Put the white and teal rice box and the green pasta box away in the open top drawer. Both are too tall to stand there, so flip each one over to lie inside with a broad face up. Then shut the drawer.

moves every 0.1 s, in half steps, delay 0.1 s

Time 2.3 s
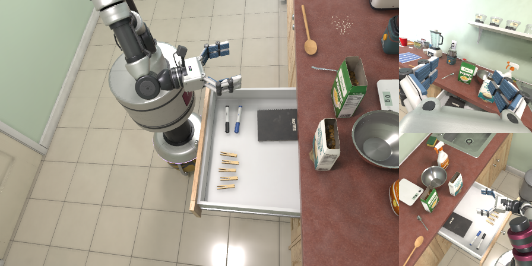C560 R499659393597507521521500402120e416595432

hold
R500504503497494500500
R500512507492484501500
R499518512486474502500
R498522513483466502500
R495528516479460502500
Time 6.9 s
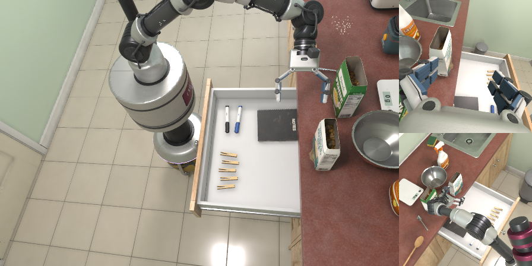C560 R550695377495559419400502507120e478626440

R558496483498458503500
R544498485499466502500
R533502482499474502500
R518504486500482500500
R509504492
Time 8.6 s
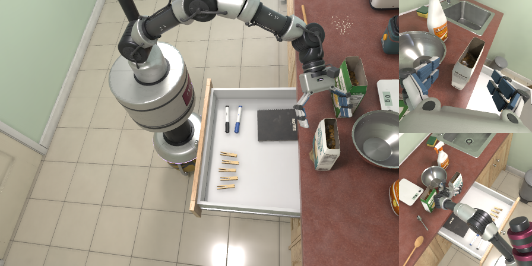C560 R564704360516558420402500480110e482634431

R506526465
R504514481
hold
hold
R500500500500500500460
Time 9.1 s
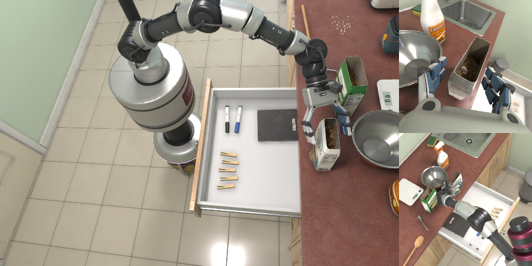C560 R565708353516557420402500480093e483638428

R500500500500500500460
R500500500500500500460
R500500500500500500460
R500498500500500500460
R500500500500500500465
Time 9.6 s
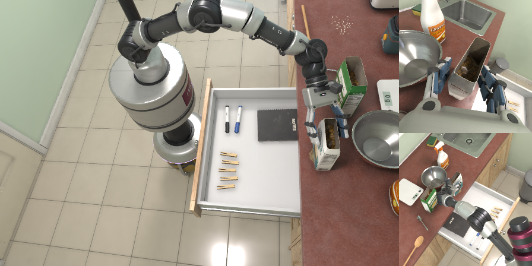C560 R565708353516557419402500480065e483638428

hold
hold
hold
hold
hold
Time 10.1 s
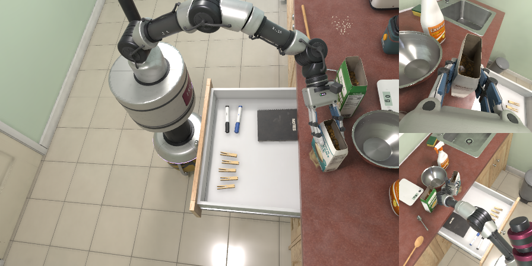C560 R565708353516557419402500481047e483638428

hold
R480488500500504497500
R454474498499510492500
R419464492497518488500
R398462486496524482500
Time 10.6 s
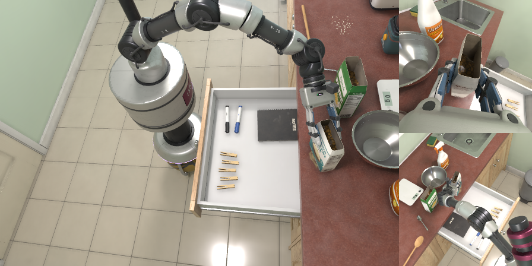C560 R562707353515557419401503483047e481634428

R387482480497526478500
R384496478496526475500
R391514478498522473500
R406528479499518474500
R426546482501514476500
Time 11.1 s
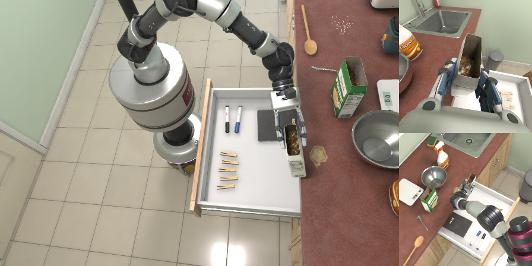C560 R533705348511552415403525503047e467618426

R440556483499512474500
R459564484498508476500
R469570484498506476500
R478574483499504474500
R485576484499504472500
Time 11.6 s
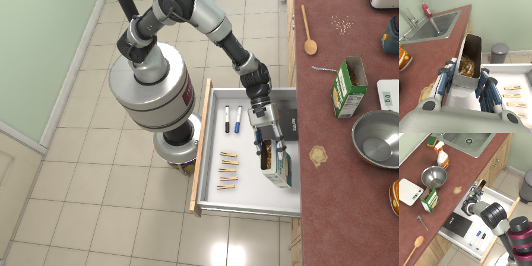C560 R521721344515549414411545510047e469623420

R490576483498504469500
R498574483498502466500
R500572483496500462500
R502570484497500460500
R506566485497500460500
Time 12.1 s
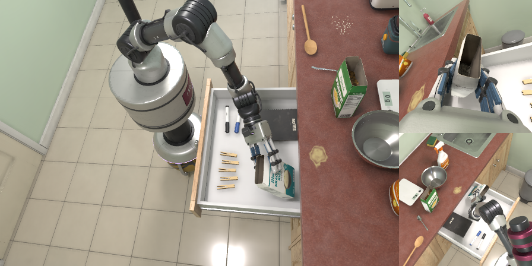C560 R520740339528541413428568509047e476639410

R509558484496498462500
R511544488497498468500
R512534491498498476500
R509516494498500486500
hold
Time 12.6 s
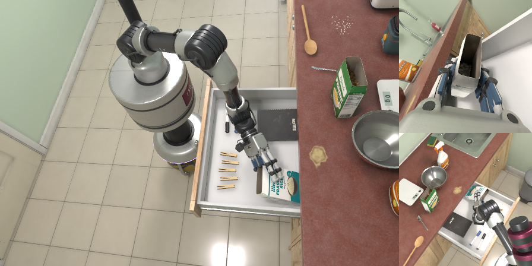C560 R522753336539532413448585508047e479654404

hold
hold
hold
hold
hold
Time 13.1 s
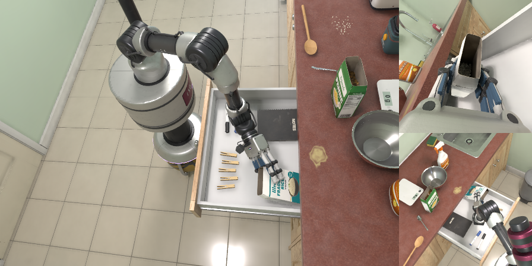C560 R523753336539531413448585508047e479654404

R511504498498500496500
R521510498496502495500
R524512498496502495500
R517508500498500499523
R508496496501500506500
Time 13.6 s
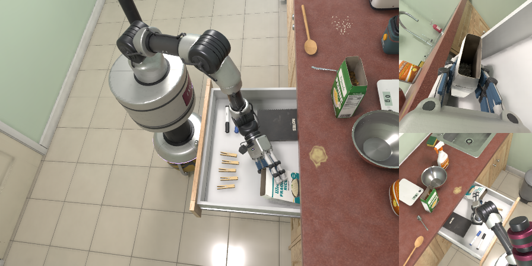C560 R526755335538529412450586507047e481658405

R504492495503500512528
R497494498502500517500
R484502501502498517527
R477506500502498517500
R474508498502500517512
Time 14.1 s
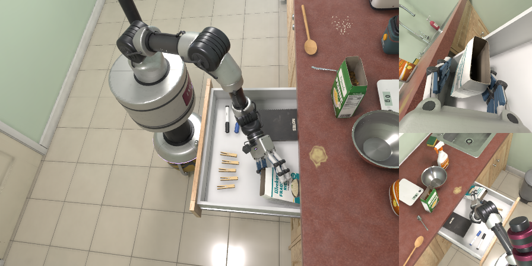C560 R525754335535535413440580508083e480654405

R471510498501502518500
R466514502501502518500
R462514504503500520500
R459514504502500517500
R458514506502500514500
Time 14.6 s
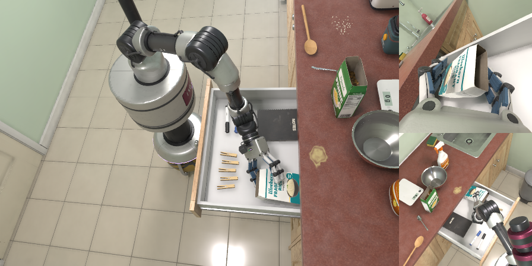C560 R517757335529541414429569510091e479652404

R459514504500500510500
R462508504
R466506505
R478504503
hold
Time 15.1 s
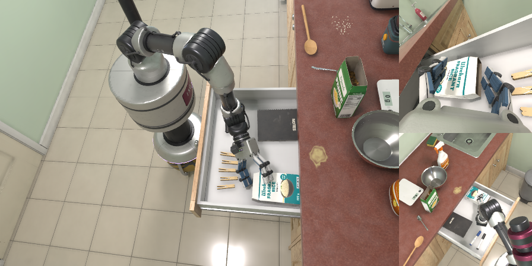C560 R508760336527543414425566510091e477652402

hold
hold
hold
hold
R505480524501500508500
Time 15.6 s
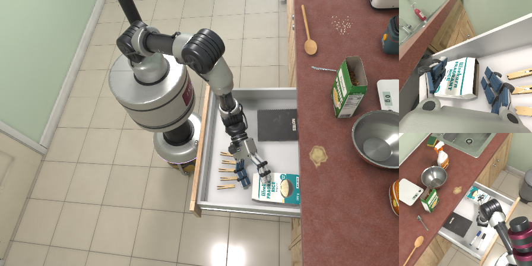C560 R507760336527543414425566510091e477652402

R510462547501498516500
R522444574499496524500
R529442584499496532500
R543440592500496533500
R550442593502496531529
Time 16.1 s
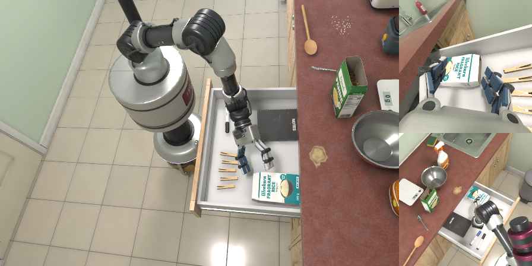C560 R511751349522547414416553508091e479641413

R558444589502496527500
R565446586503494522500
R568448586501494518500
R568448586501494516500
R566446585502494514500
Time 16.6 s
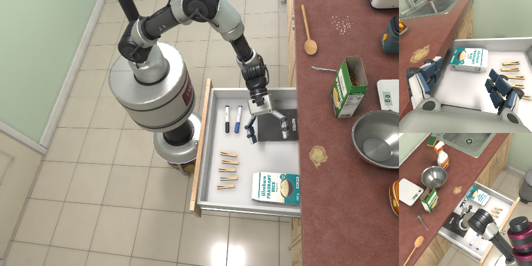C560 R527736373514552416406533504117e480630437

R563444582503492512500
R560440583500492513500
R558440583499492514500
R556436585499492514500
R554434585499490514500
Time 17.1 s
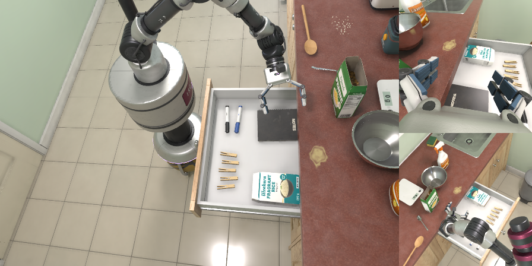C560 R540723392513554417402522499120e479626448

R555434584498490516500
R557436580497488518500
R565438574500486517500
R571436568501484516500
R581440558502484514500
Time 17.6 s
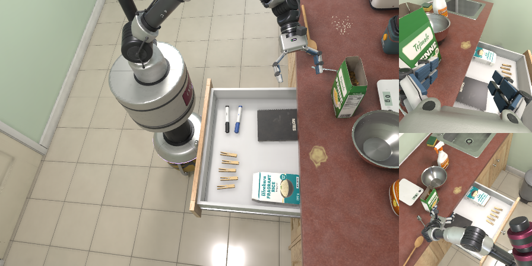C560 R556705414513556418401506488120e479627460

R588444549502482511500
R598448536501480508500
R599452522500480503500
R589464502500482500500
R570478487500486497500
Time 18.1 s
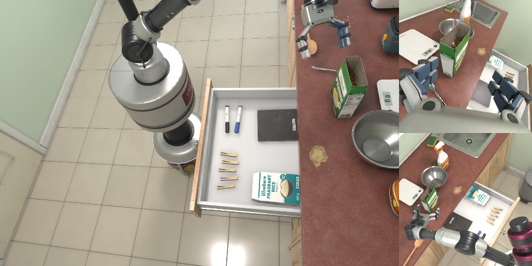C560 R579692424521558421404498473120e487639463

R539490484
hold
R504500498500498497500
hold
hold
